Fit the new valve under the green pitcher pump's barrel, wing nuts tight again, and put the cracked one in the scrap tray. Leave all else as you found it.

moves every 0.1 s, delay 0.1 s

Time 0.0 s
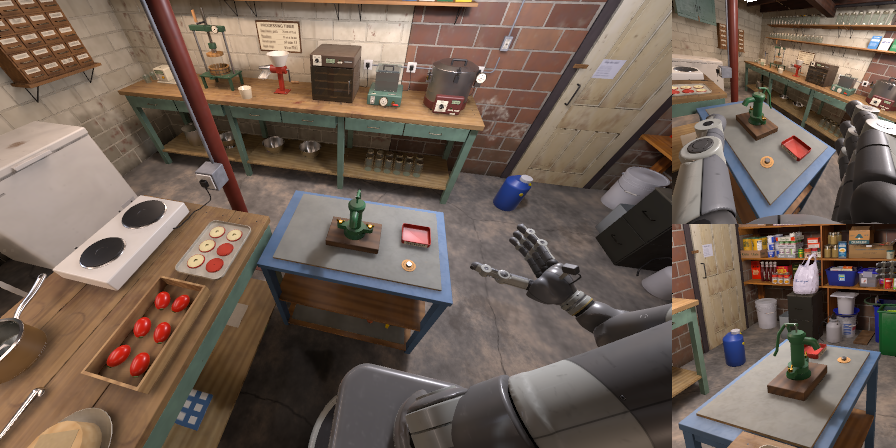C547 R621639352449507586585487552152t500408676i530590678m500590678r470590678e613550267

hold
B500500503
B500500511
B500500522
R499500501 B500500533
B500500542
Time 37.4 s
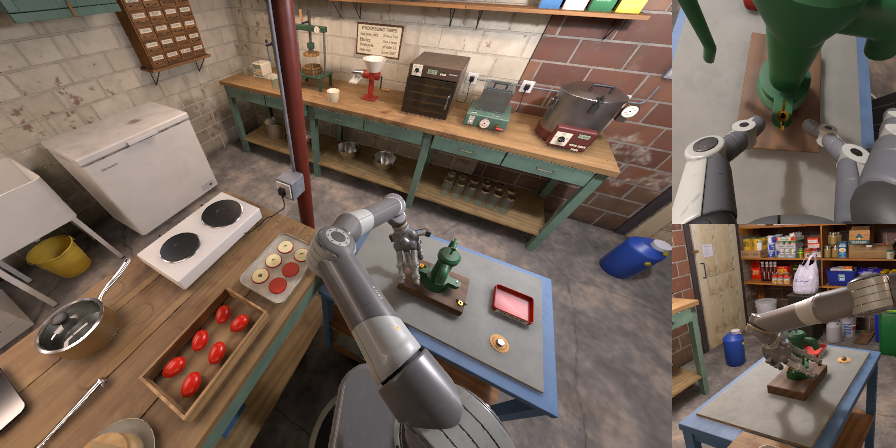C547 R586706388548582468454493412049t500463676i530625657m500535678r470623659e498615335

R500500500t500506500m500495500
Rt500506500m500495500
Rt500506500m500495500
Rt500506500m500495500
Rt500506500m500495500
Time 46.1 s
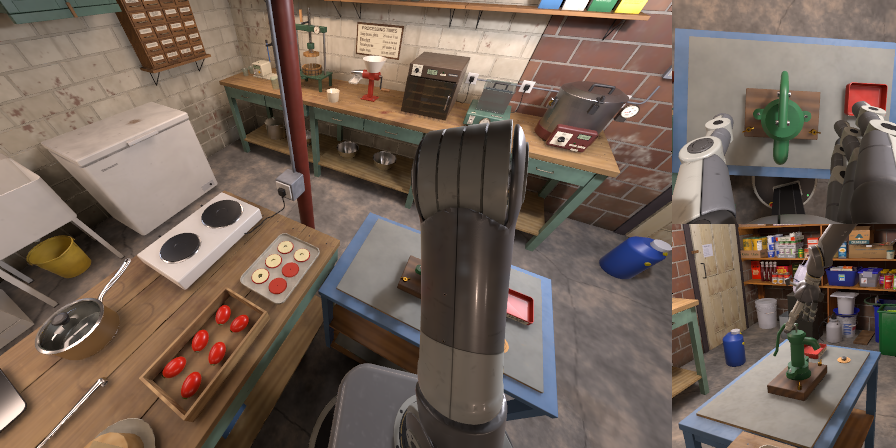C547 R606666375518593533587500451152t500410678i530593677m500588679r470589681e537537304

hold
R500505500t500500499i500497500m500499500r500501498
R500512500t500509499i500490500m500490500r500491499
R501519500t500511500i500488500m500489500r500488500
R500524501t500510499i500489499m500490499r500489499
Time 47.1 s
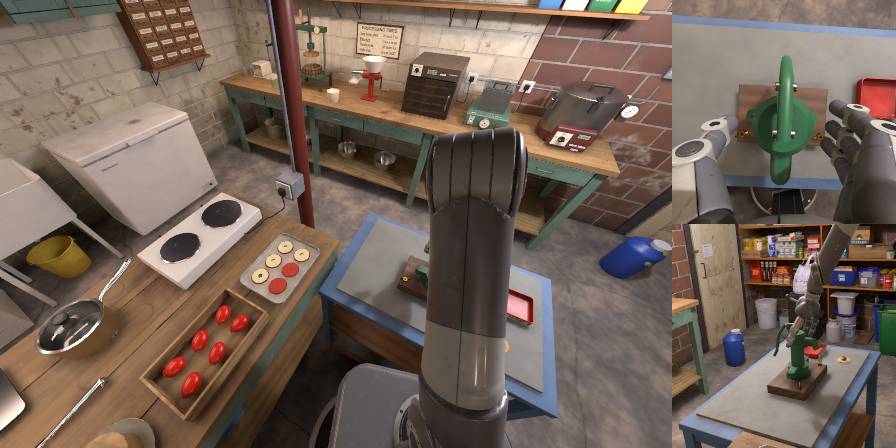C547 R606683375518593532587500451115t500426677i530563678m500565678r470563678e545543312

Rt500508499i500488500m500488500r500488500
Rt500509500i500488500m500488500r500488500
Rt500510500i500488500m500488500r500488500
Rt500511500i500488500m500488500r500488500
Rt500511500i500488500m500488500r500488500
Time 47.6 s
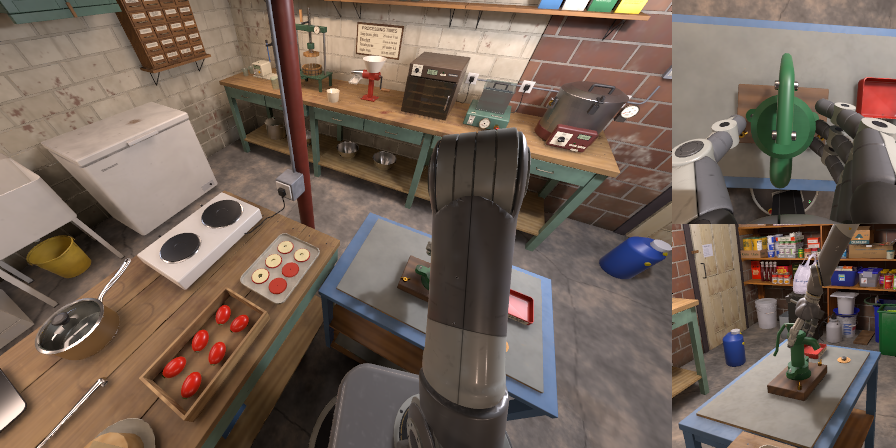C547 R606683376518593533587500451086t500438676i530546678m500547678r470546678e545543312

Rt500511500i500488500m500488500r500488500
Rt500511500i500495500m500501500r500495500
R499500500t500511500i500495500m500502500r500495500
Rt500501500i500499500m500499500r500499500
Rt500508499i500493499m500490499r500494499
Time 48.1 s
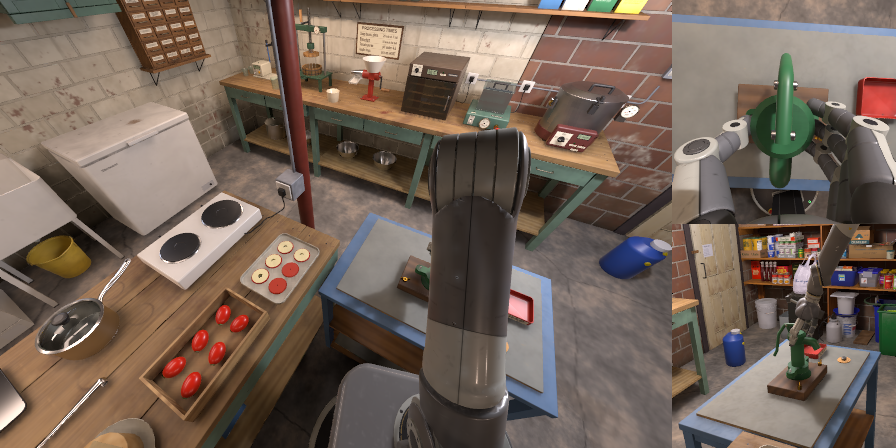C547 R606683375518593533587500451072t500450676i530538679m500545678r470535678e545543312

Rt500519497i500486497m500483498r500489498
Rt500529494i500482496m500480496r500485496
Rr500489497
Rt500530493i500479495m500478495r500491497
Rr500492498
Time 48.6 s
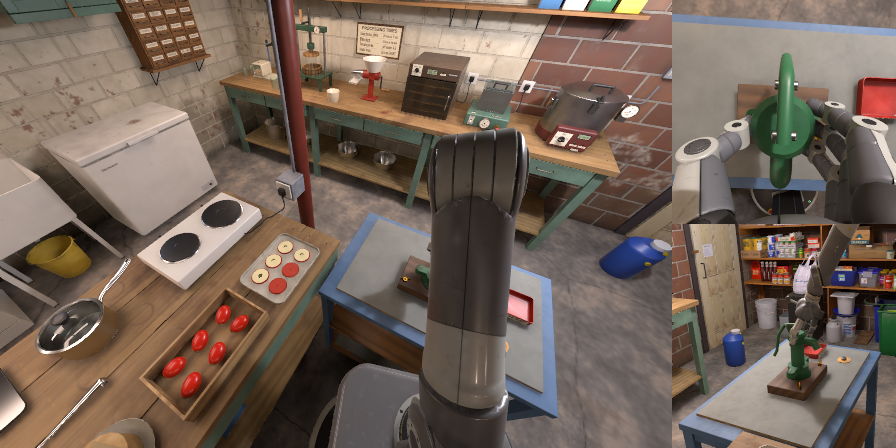C547 R606683375519593532587500450067t500452676i530536678m500542678r470525676e545543312

R500498500
R500495500
R500490500
R500484500
R500475500t500530493i500481496m500480496r500492498
R499470499
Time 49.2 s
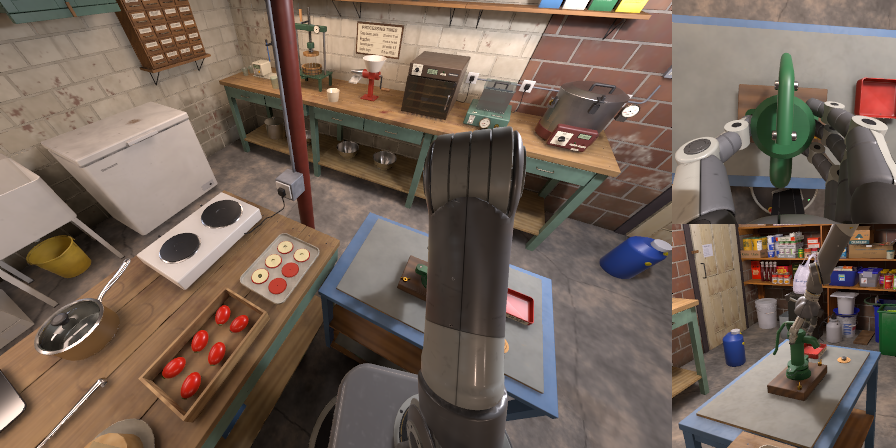C547 R605680375518593532587500451067t500452676i530536678m500542678r470525676e543542311

R494464501
R488467504
R479475508
R472483511
R464488516
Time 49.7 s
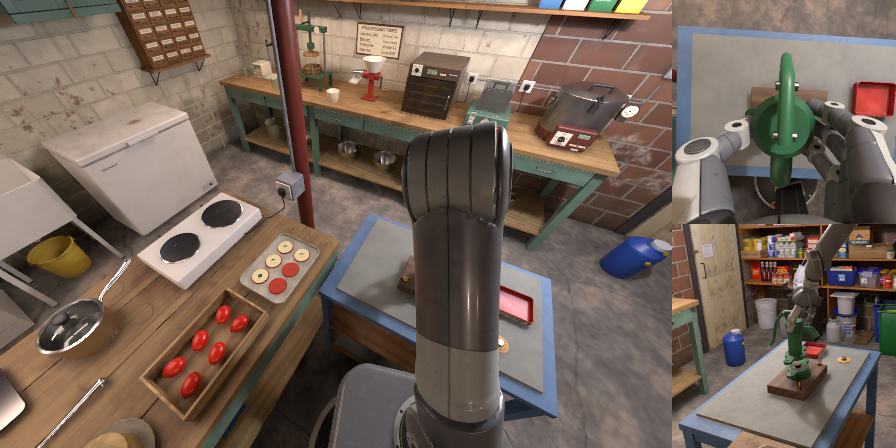C547 R597667379518593532587500451067t500452676i530536679m500543679r470525677e531538304

R459491518
R456494518
R457495518
R457496517e468513500
R457498517
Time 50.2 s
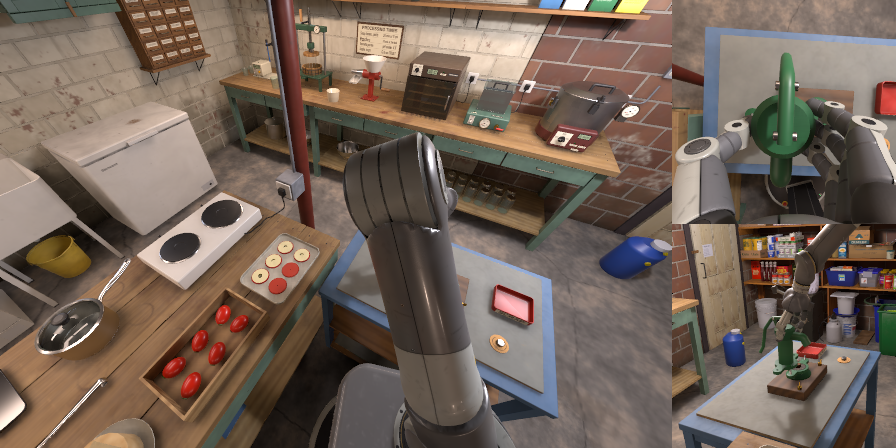C547 R574666390518593532587500451067t500452676i530536679m500543679r470525677e514543304

R458502517
R461506516
R469513512
R476520509
R484529505
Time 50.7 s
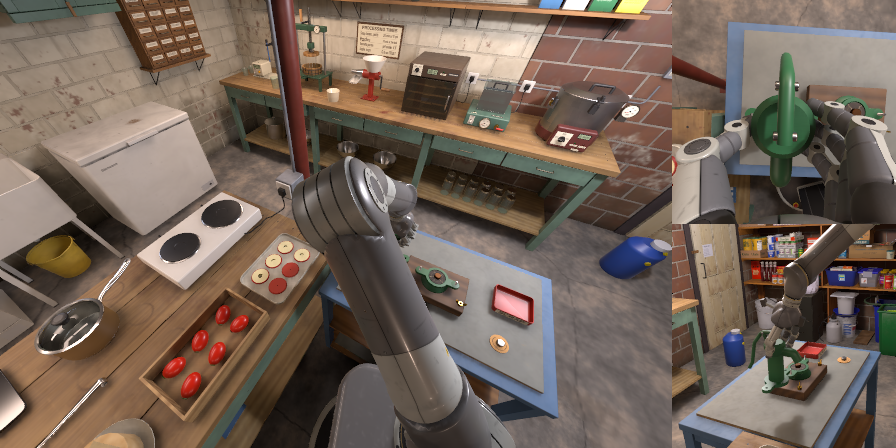C547 R555675399519593532587500451067t500452676i530536679m500543679r470525677e501552307

R491535502
R497536499
R499533498
R500527498
R500521498
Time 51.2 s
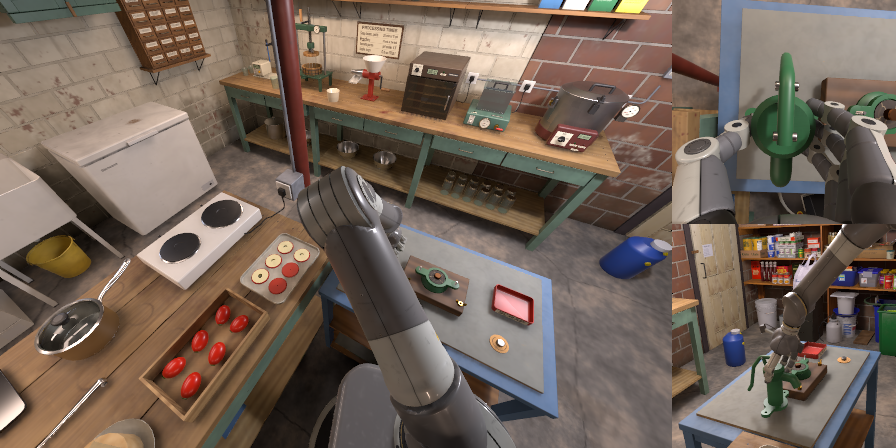C547 R552697400519593532587500451067t500452676i530536679m500543679r470525677e503562318

R501512498
R501505497
R500499498
R499497498
hold
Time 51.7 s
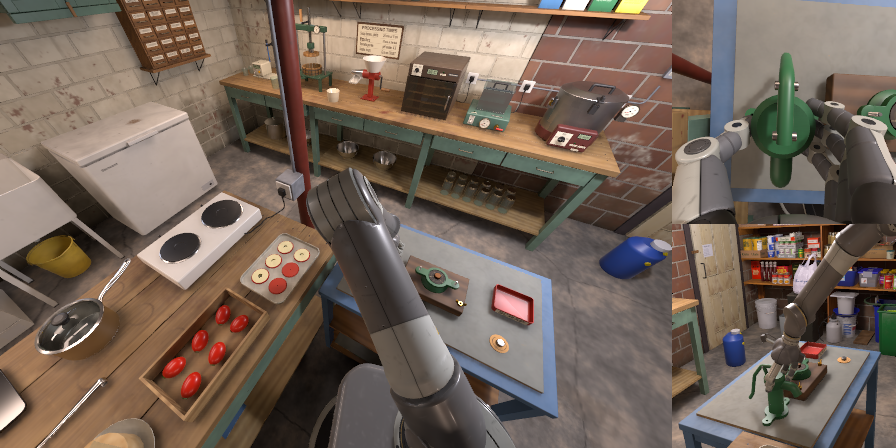C547 R552702400519593532587500451067t500452676i530536679m500543679r470525677e504565321

hold
hold
R501497497
R502502498t500524495i500488497r500494498
Rt500517500i500498501m500489500r500505501
Rt500496506i500528505m500509504r500536507
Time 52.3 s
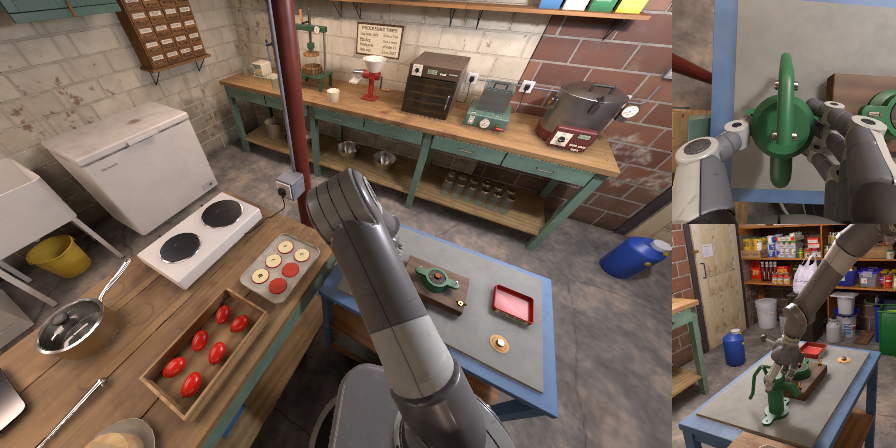C547 R552702401519593533587500451067t500452676i530536679m500542678r470525676e505565321

Rt500471505i500565494m500532504r500572499
Rt500457499i500579480m500540499r500580486
Rt500462496i500561475m500538496r500558480
Rm500522495r500528486
Rt500490496i500512490r500515490
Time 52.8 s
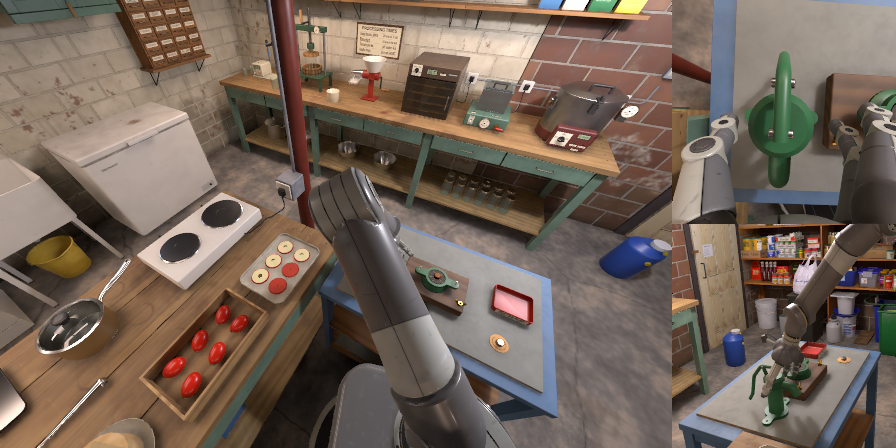C547 R552702400518593533587500451148t500414679i530617663m500585680r470609668e505565321

Rt500495498r500511491
R500499500t500501499m500497500r500509492
R500493500t500510499m500488500r500506495
R500486500
R500476499t500510499m500490499
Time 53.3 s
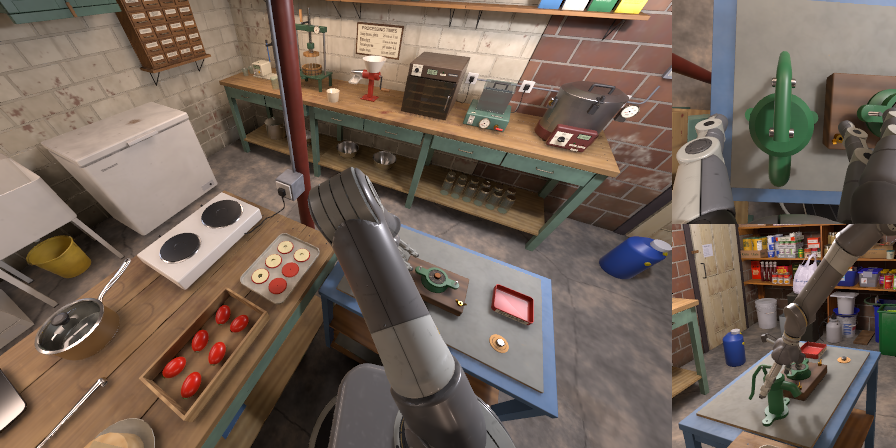C547 R552700400518593533587500451144t500415677i530624657m500582679r470624657e505563320

R502467499500499500500t500508499m500490499
R506460497499497500500t500508500m500489500
R513457495499495500500t500507500m500489500
R524462491498491501500t500507500m500488500
R535471487497487501500t500507500m500489500
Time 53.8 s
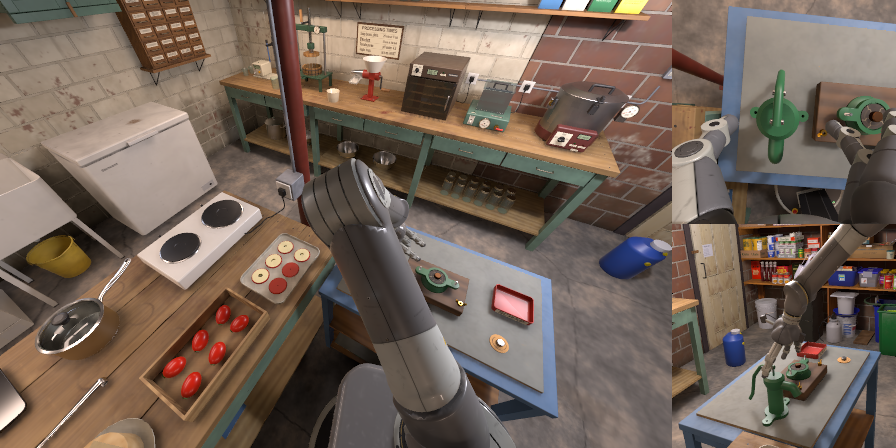C547 R556680399516593533590500457116t500427676i530624657m500566678r470625657e510550310

R542483484497484501500t500507500m500488500
R545492483497482501500t500508500m500488500e552482499
R545502483497482501500t500509500m500488499e546491504
R543509483497482501500t500509500m500488493e543498508
R541518484497483501500t500509500m500488487e543504512
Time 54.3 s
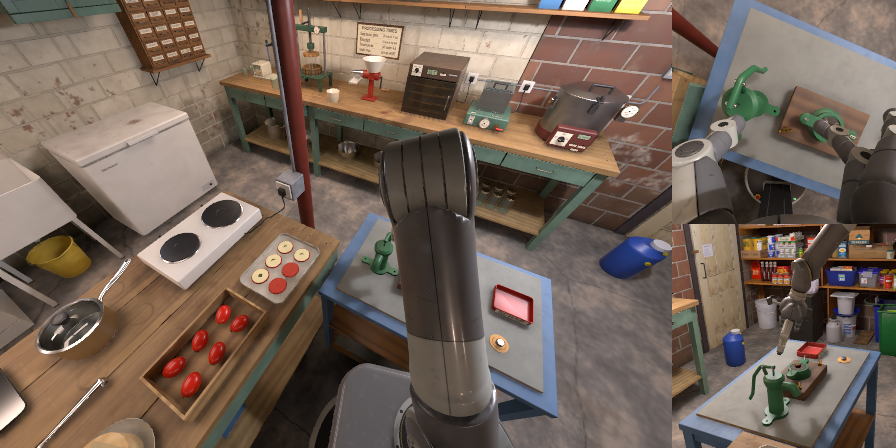C547 R579675389504595531599500487088t500437676i530624657m500548678r470625657e535542310

R540527485498484500500t500509500m500488484e543511516
R536536486498486500500t500510500m500495491
R530543488498488500500t500509498m500497494
R526546489498489500500t500511492m500498498
R524545490499490500500t500512487
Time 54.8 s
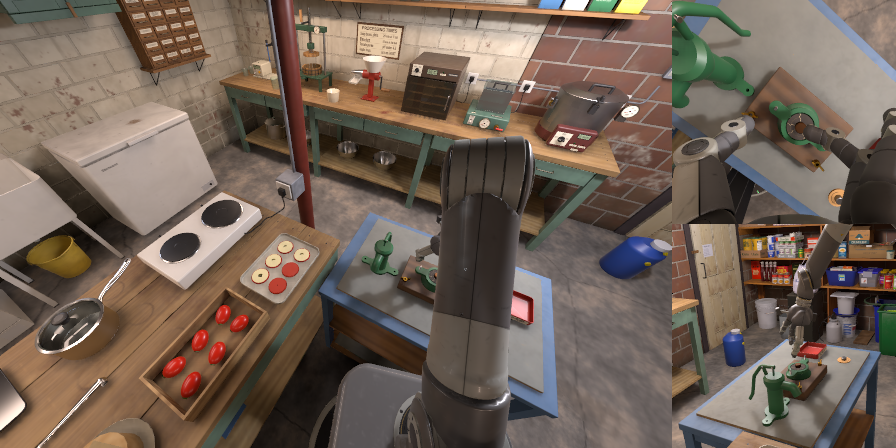C547 R598694381496596527599500515061t500450675i530624657m500534661r470625657e558552321

R520539492500492500500t500512483
R514529494500495499500t500510491m500497499
R508518496500497499500t500507500i500496504m500487495r500495504
R503509498t500498502i500501500m500500499r500501500
R502503500t500499497m500503501r500501499
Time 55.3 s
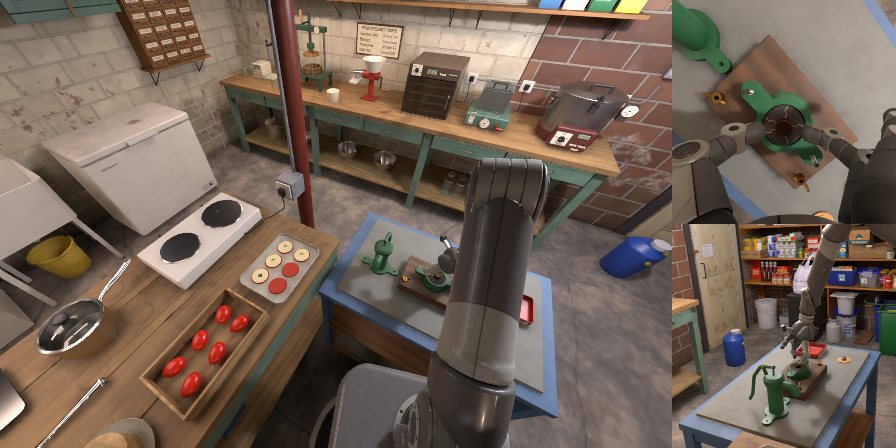C547 R606710378493597525596501527041t500465661i530624657m500530659r470624658e570561325

R500501500t500500495
Rt500501497
R500500500
hold
hold
hold
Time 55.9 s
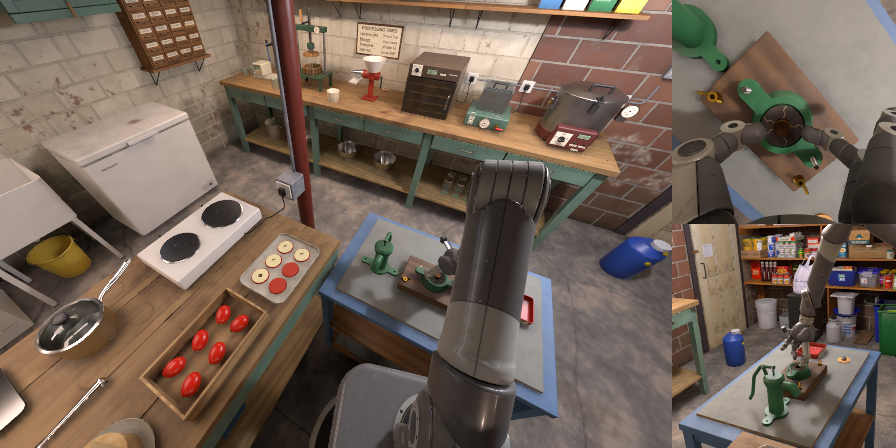C547 R606711378493597525596500526044t500465658i530623658m500532660r470625657e570561325

R499507500499499500500t500510500m500491500
R499514500t500514500m500488500
R500514500m500488500
R500509500t500501499i500501499m500497499r500499501
R500504499t500503497i500498501m500491495r500495504
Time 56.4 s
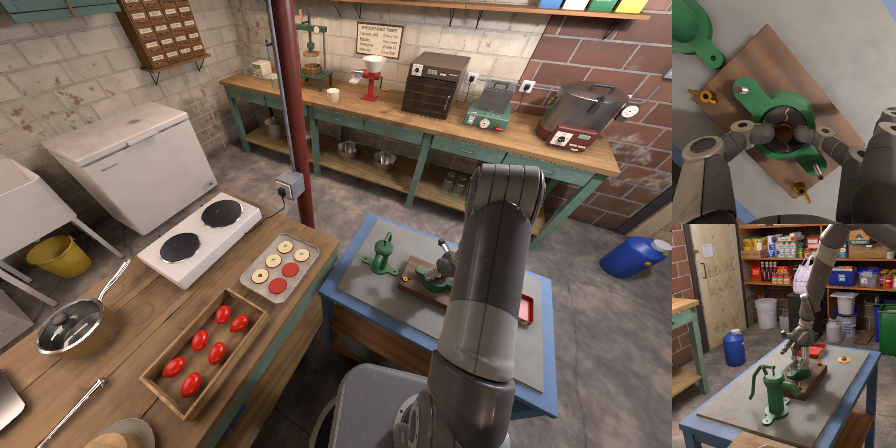C547 R606716378493597524596500527022t500477658i530623658m500522660r470625657e572565327

Rt500509494i500495504m500482489r500493506
Rt500514492i500493506m500476486r500492506
Ri500494505m500478488r500492506
Rt500516493i500495504m500476487r500492506
Ri500495503r500492505
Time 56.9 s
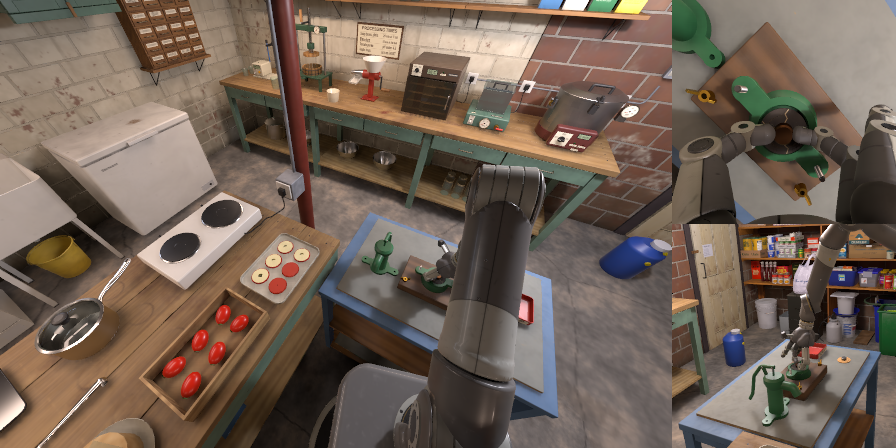C547 R606717378493597524596500527019t500477656i530613667m500520658r470614665e572565327

Ri500496503m500475487r500492505
Rt500515493i500498501m500476487r500492505
R500500500t500514493i500501499r500492505
R500498500t500513493m500478488r500492504
R500494500t500512494m500479489r500492504
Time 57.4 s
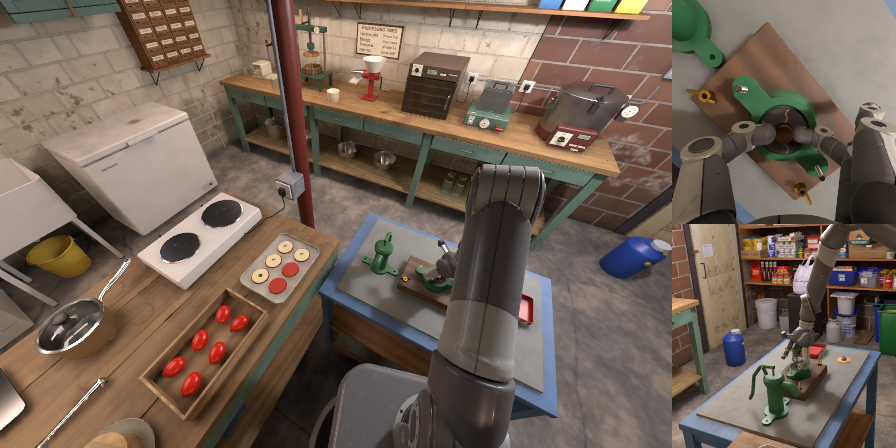C547 R606716377493597524596500527019t500478657i530604673m500520659r470602673e572565327

R501489500r500493504
R504484499m500480490
R508480498t500511495
R516479495500501499500m500481490
R527481492500501498500
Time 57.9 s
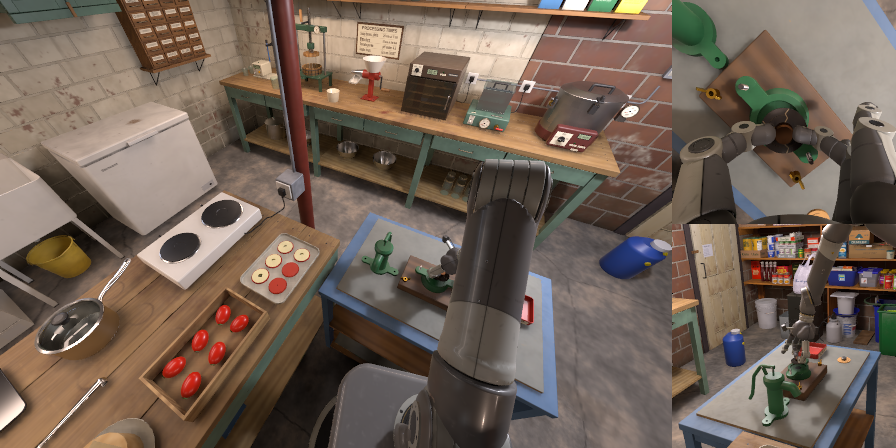C547 R609709377493597524596500527019t500478657i530603673m500520659r470595676e570561325

R538485489501501498500
R546490486501501498500m500482491
R550495484500501498500t500510495e520505496
R550499484500502498500e522509498
R551502484501502498500e525511497
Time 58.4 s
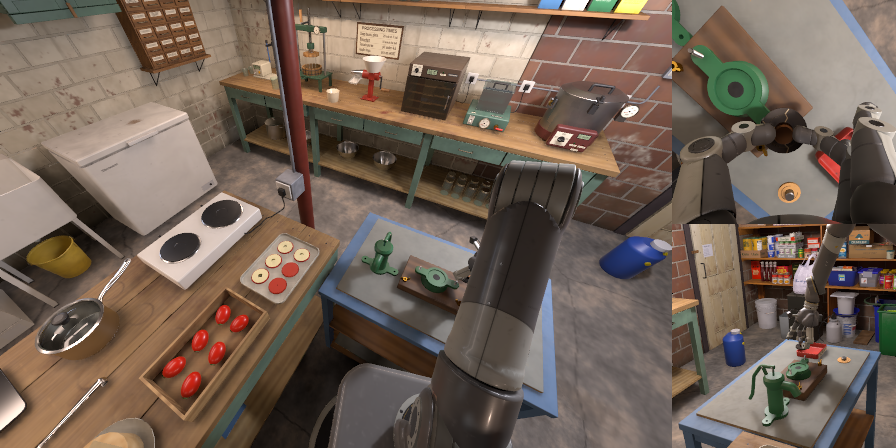C547 R635703368498597525597496524019t500478657i530603673m500520659r470595676e580561320

R551504484501502497500e527513495
R551508484e528516495
R549512485501501497500
R547518485501502497500
R544522486501502497500
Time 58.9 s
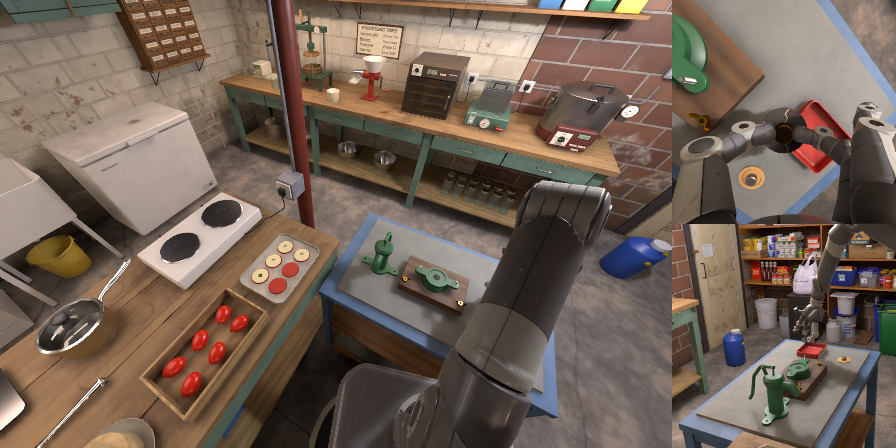C547 R663709360503596526597491521019t500478657i530603673m500520659r470595677e596571318

R540524487
R535524489501501498500
R526520492
R517515495500501498500
R509508498
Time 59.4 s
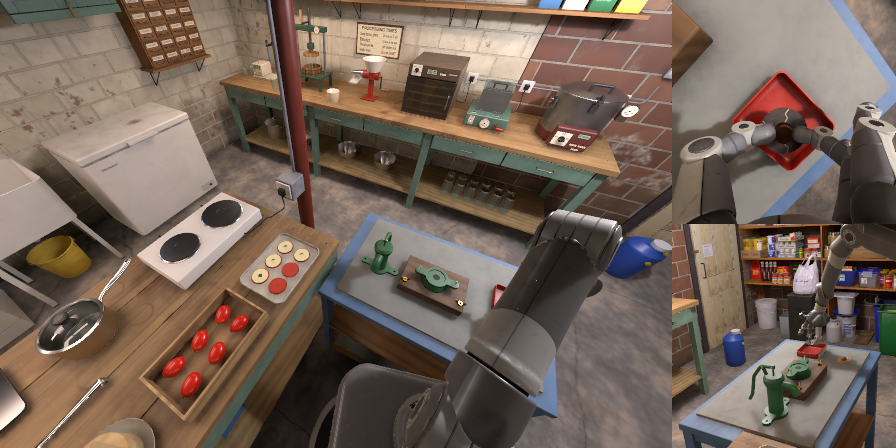C547 R679720354505596527597489520019t500478657i530603673m500520659r470595677e607583316

R503503499
hold
R500500500
hold
R499500500
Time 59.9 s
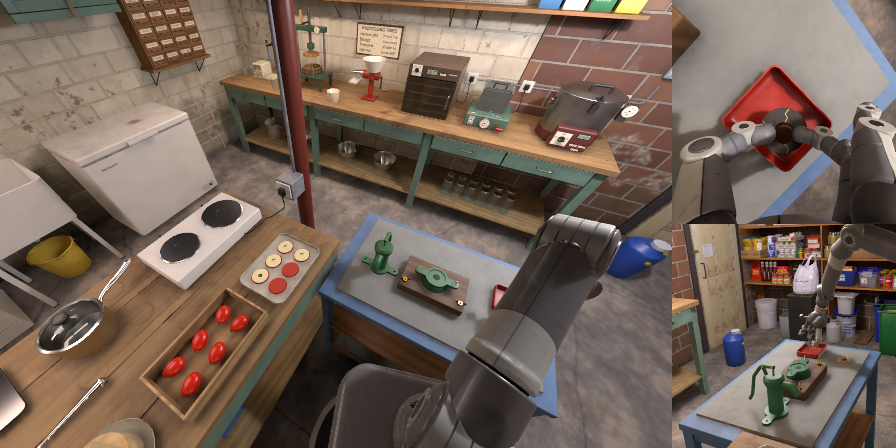C547 R681721354506596527597488520019t500478657i530603673m500520659r470595677e609585315

R499500500
hold
R500500500
R500503500
R500507500
R500513500501500500500
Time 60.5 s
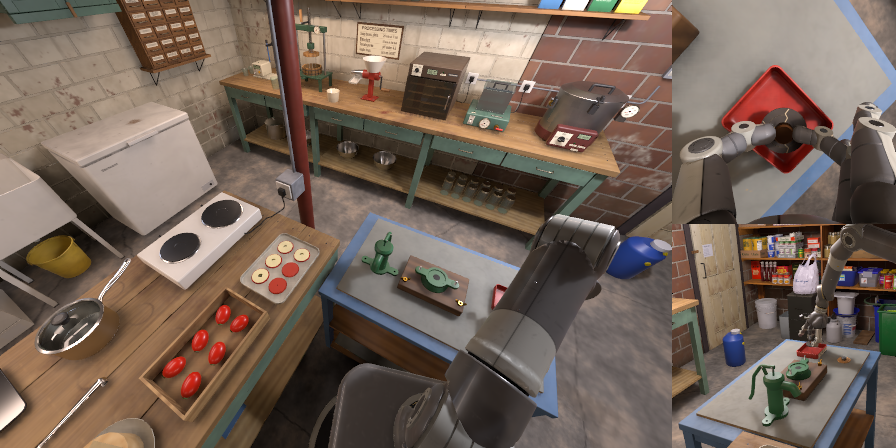C547 R681723354506596527597488520019t500478657i530603673m500520659r470595677e610586316

R500518500
R500517500
R500514500
R500509500
R500505500
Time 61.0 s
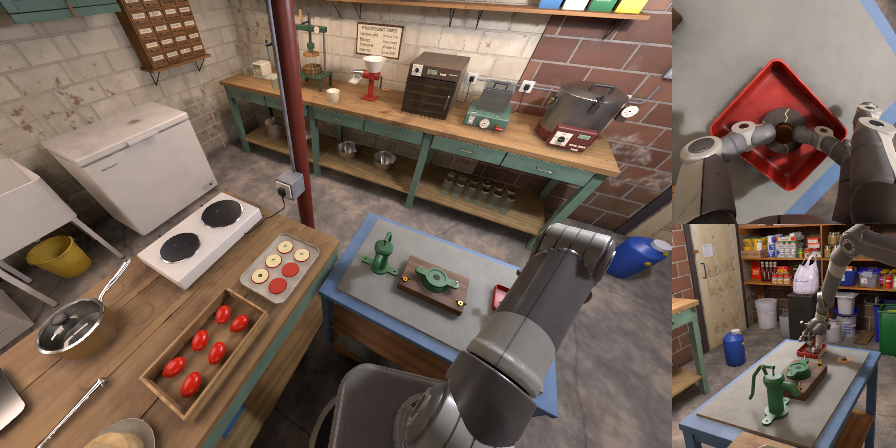C547 R681731354506596528597488519019t500478657i530603673m500520659r470595677e612592315

hold
hold
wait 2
Rt500508497i500504498m500487494
Rt500503499i500501499m500495498
Rt500499500i500499500m500501500
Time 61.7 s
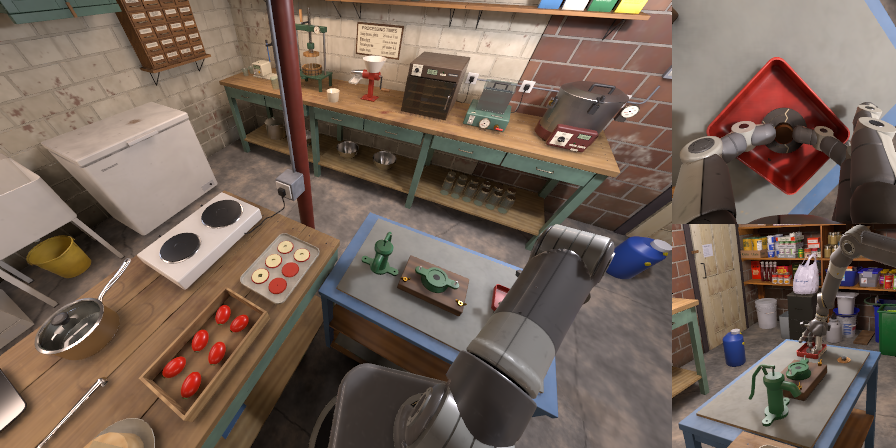C547 R681732354506596528597488519020t500477657i530604673m500520659r470595677e613592315

Rt500498499i500499501m500502500
Rt500497499m500503499
Rt500496500m500503500
Rt500490500i500510493m500510500r500514492
Rt500491502i500511492m500509501r500522487
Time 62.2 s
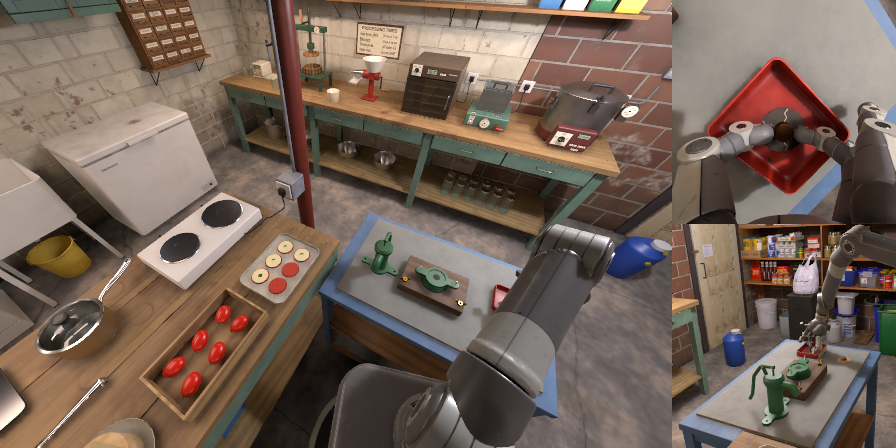C547 R681732354507596528597488519027t500474657i530604673m500524659r470595676e613592315

Rt500493501i500516488r500523486
Ri500512491r500516489
Rt500497501i500510492r500509492
R499497500t500498501r500505495
R499492499i500503497r500503497
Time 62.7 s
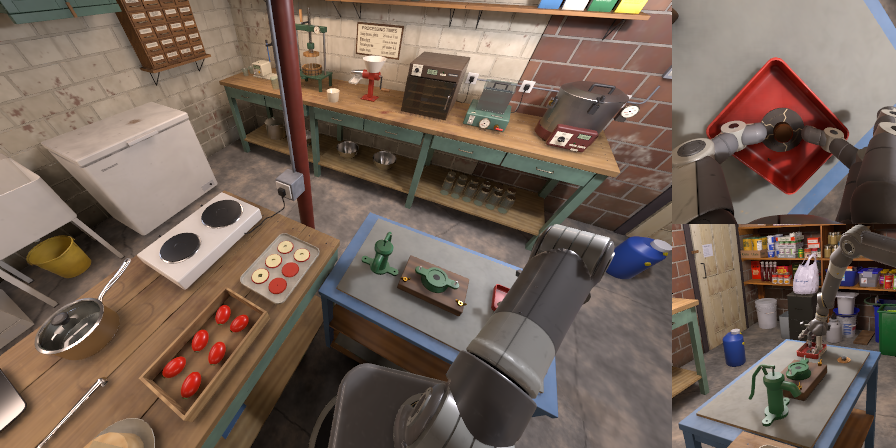C547 R681732354506596528597488519044t500465658i530623659m500532660r470621660e612592315

R497487495r500503497
R493483490499500501500t500501499r500503497
R486481483499501502500i500504496r500503497e489476499
R480481475498503502500r500503497e489472497
R473486467497503503500r500503497
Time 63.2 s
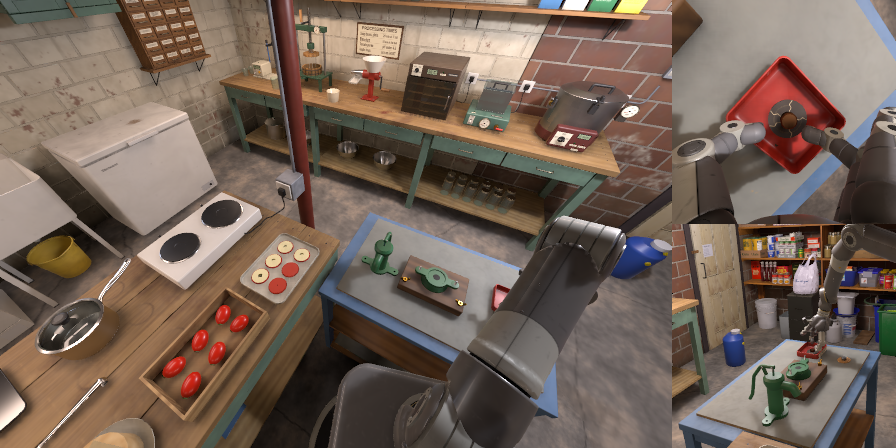C547 R676724348506596526598489518044t500465658i530622660m500532660r470618663e608580313

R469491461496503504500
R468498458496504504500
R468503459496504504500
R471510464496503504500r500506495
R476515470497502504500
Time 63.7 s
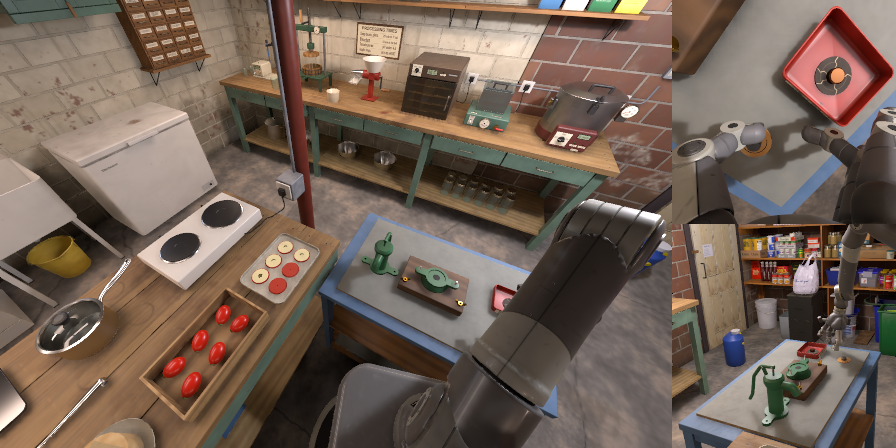C547 R660721329502598521599495512044t500465658i530622660m500532660r470615665e607570308

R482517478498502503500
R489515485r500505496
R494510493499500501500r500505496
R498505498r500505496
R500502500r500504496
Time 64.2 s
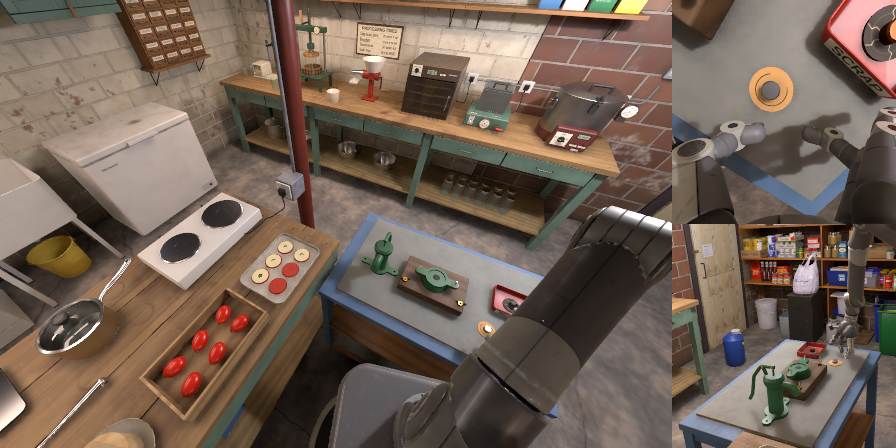C547 R651729318499598518600500510044t500465658i530622660m500532660r470621660e611571305

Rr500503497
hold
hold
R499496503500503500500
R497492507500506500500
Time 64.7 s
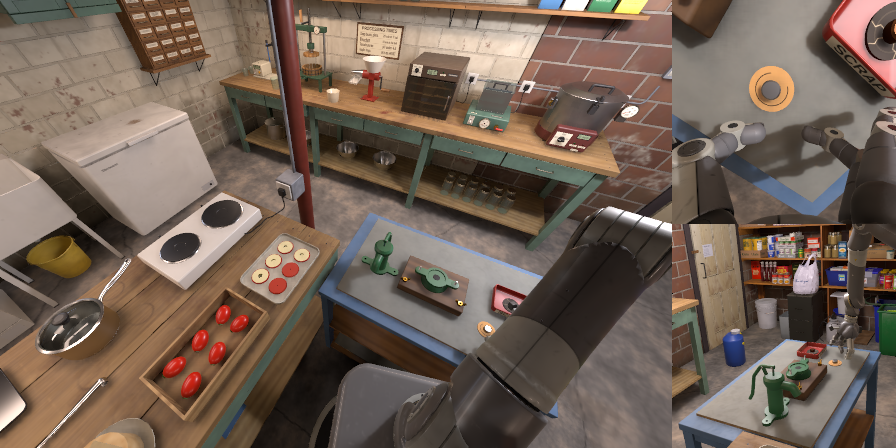C547 R651729318499598517600500509044t500465658i530622660m500532660r470624657e610571305

R494492512500510500500
R491494516500513500500
R490498518499515500500
R491501518499515500500
R493505515500513500500e487506516
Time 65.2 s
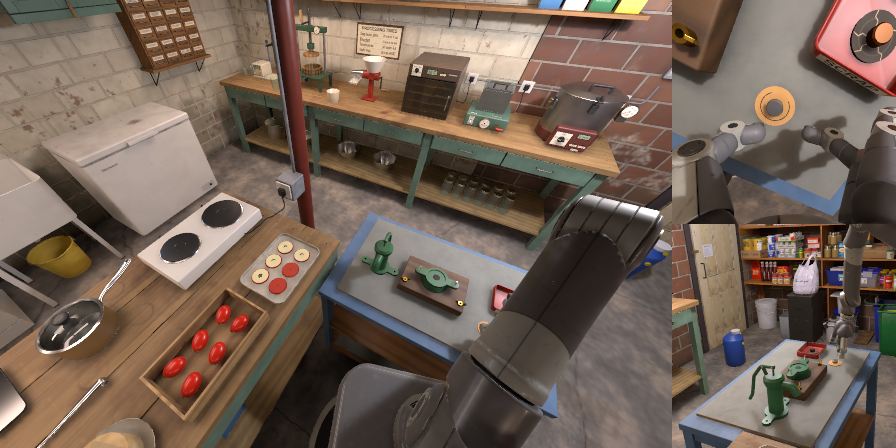C547 R648726326502599517599500486044t500465658i530622660m500532660r470624657e602569313

R495508511500509500500
R498506506500504500500
R499503502
hold
hold
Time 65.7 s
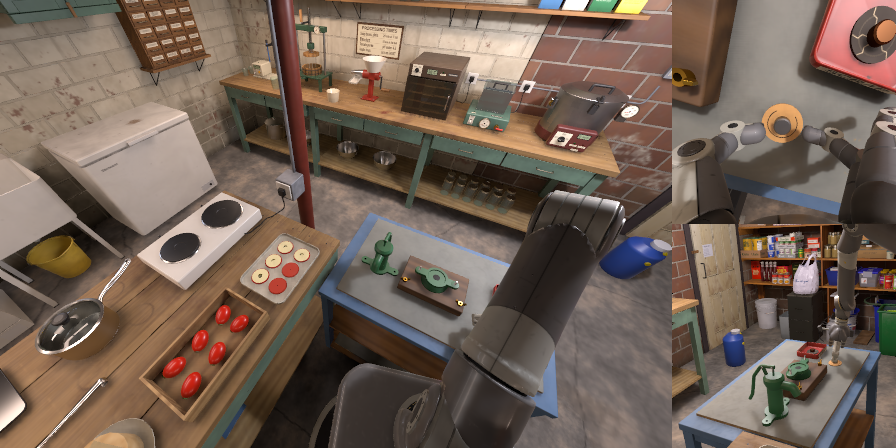C547 R646729330504599516597500475044t500465658i530622660m500532660r470624657e600572316

hold
R500508500t500506500i500503497m500496500
R500515499t500513500m500488500
R500515499500501500500t500513500m500488500
R500509500t500504500m500496500
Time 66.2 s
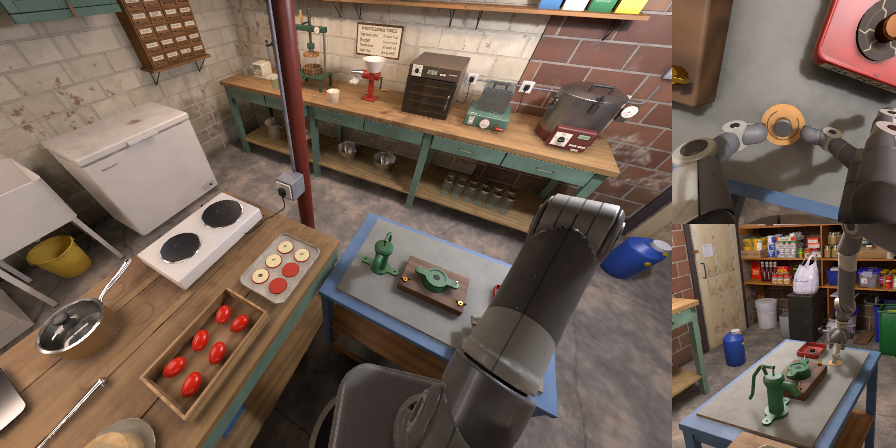C547 R646733330504599516597500475031t500472658i530621660m500526660r470624657e602575316

R499504500t500502498i500502498m500495497r500497502
Rt500506496i500499501m500486492r500493506
Rt500513493i500496503m500477487r500493506
Rt500514493i500493505m500478488r500492506
Rt500516492i500492506m500476487r500492506
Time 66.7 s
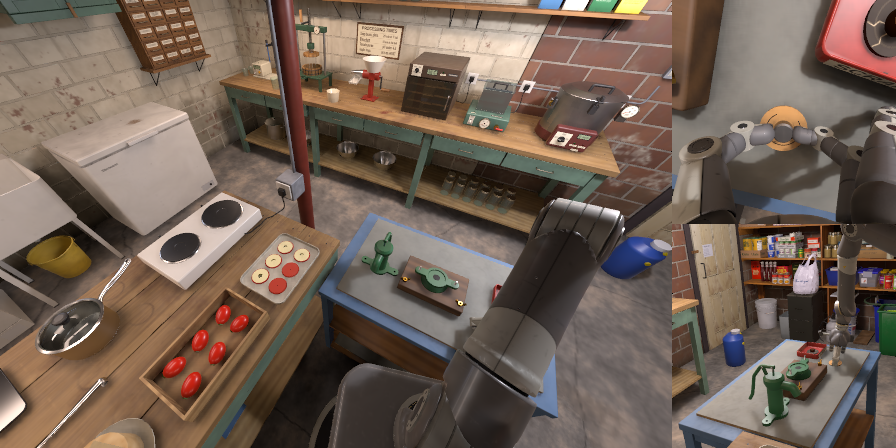C547 R646735330504599516597500474020t500477656i530618663m500519658r470620661e603576316

Ri500492506r500492506
Ri500492505m500475487r500492506
Rt500515493i500493504m500476487
R499500501t500514493m500477488r500492506
R499498501t500513494i500494503m500479489
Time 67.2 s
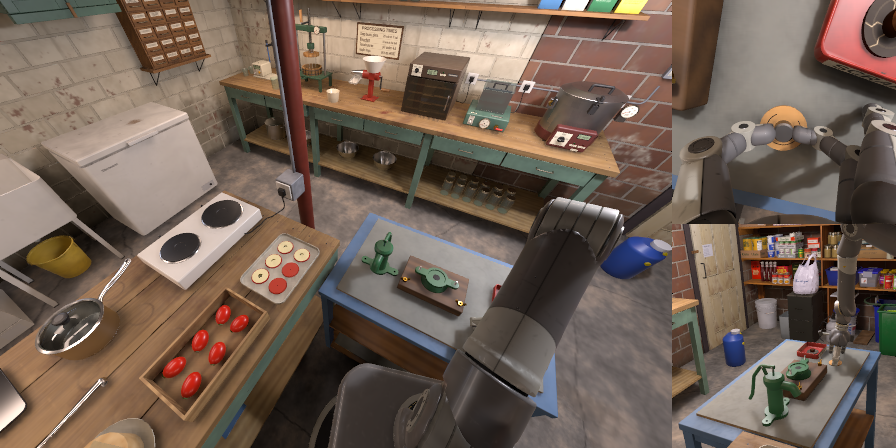C547 R646735330505599516597499474019t500478657i530606671m500520659r470617663e603576316

R499494501t500512494i500493504m500480490r500492505
R499489501501499501500t500511495i500493503m500482491r500492505
R496481504500498500500i500495502m500483491r500492505
R493473509500497500500t500510495i500496501r500492505
R487466515500495500500i500497501m500484492r500492505
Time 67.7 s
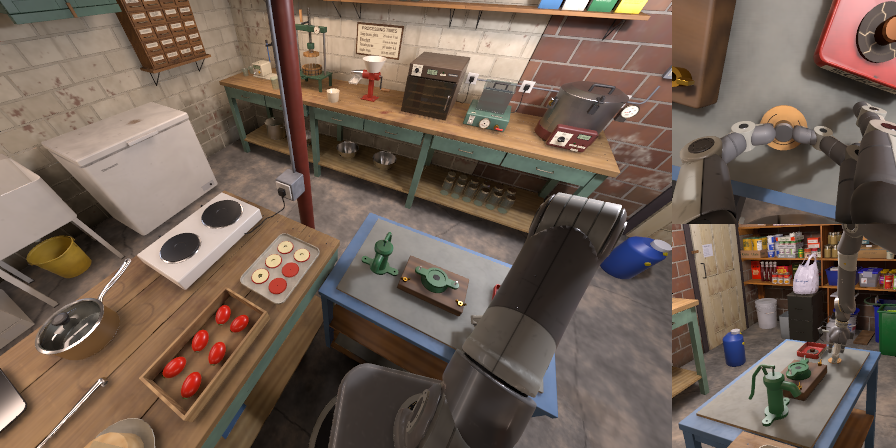C547 R644728332505599517597499476019t500477657i530597675m500520659r470607670e597569316

R483462519500494500500r500492504
R480461524500493501500m500485493r500494503
R478462528500491501500t500509496r500495502
R475468531499490500500r500496502
R472475534499489500500
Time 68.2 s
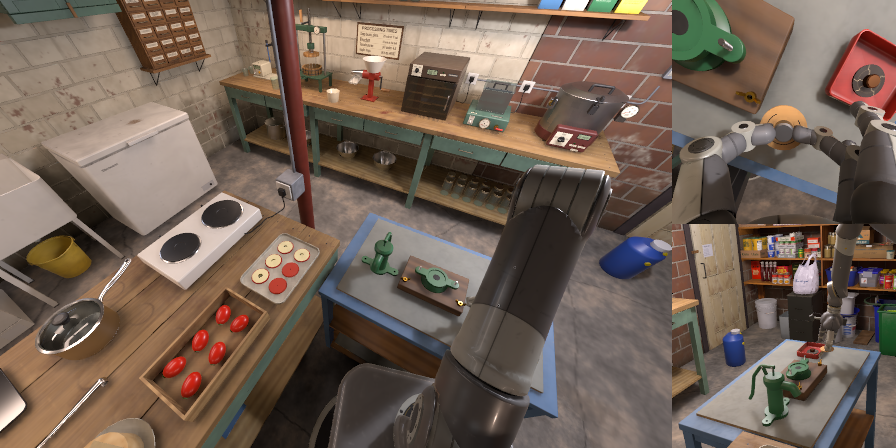C547 R634707344502598518599500490019t500477657i530595676m500520659r470597675e578556317

R469484538500488501500
R468491540500488500500
R467500540500487500500
R467506539500487500500
R472513534500489501500
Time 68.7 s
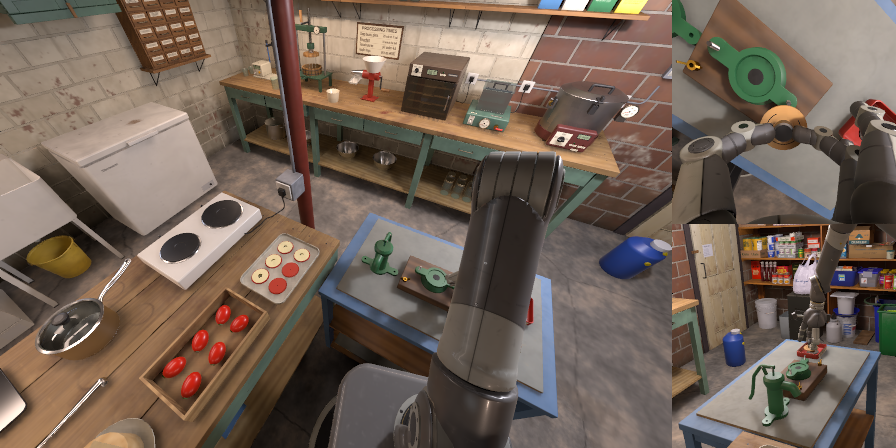C547 R617702366498599517599500514019t500477657i530595676m500520659r470595677e566556323

R477518528500491501500
R484519520501494500500
R489516513501496500500
R495509505
R499504501
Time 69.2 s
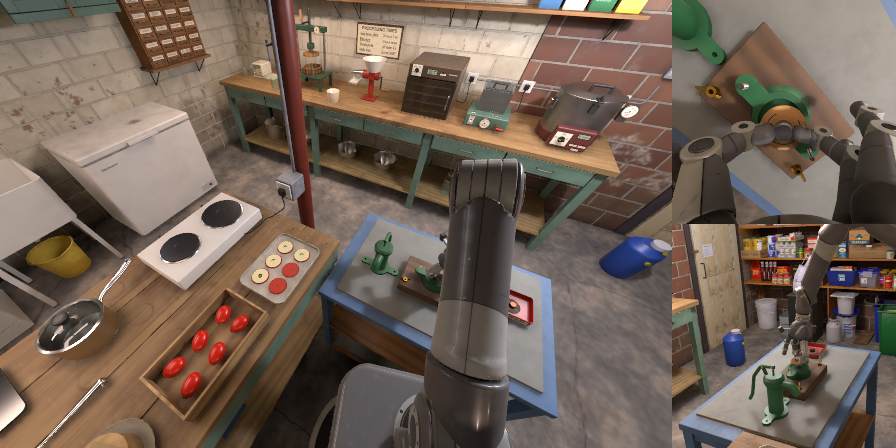C547 R607710377496599516597500526019t500477657i530595676m500520659r470594677e564563328

R500502500
hold
hold
hold
hold
R499502499
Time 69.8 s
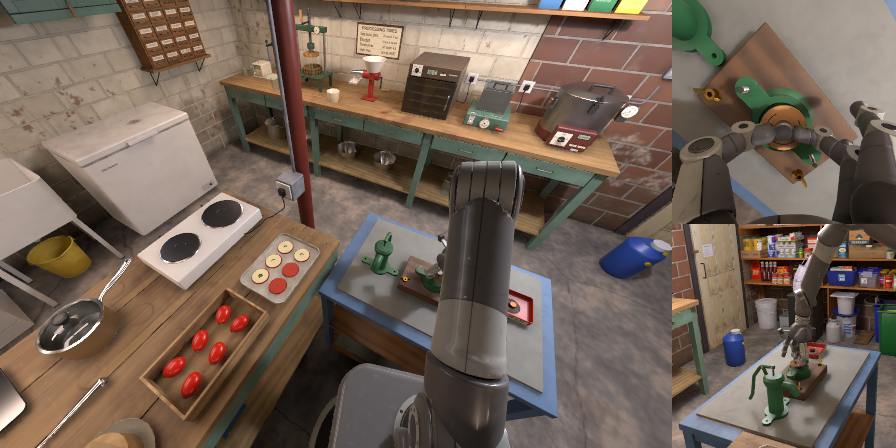C547 R607712378495598517596500526019t500477657i530595676m500520659r470594677e565564329

R499505498e498504503
R499508498e499506504
R499509499e502506503
R500507500e503504502
R500505500
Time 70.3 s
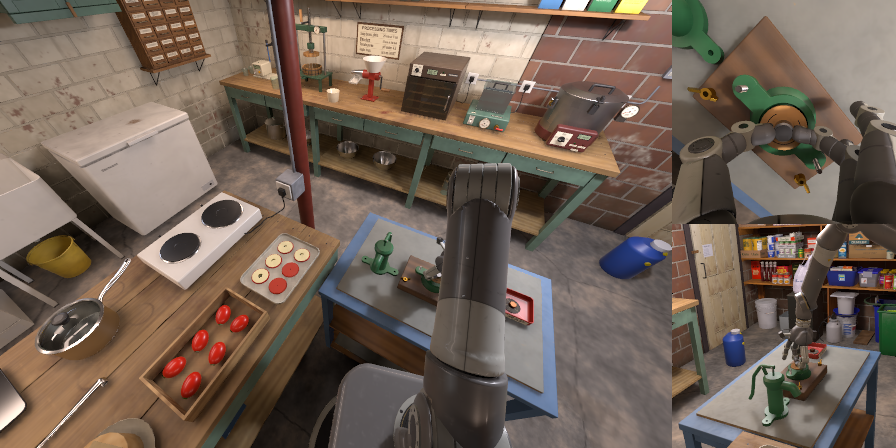C547 R606716377495599517597500526019t500477657i530595676m500520659r470594677e565567330

hold
hold
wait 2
R500500500t500507496m500489495
Rt500502499m500496499
Rt500499500m500501500
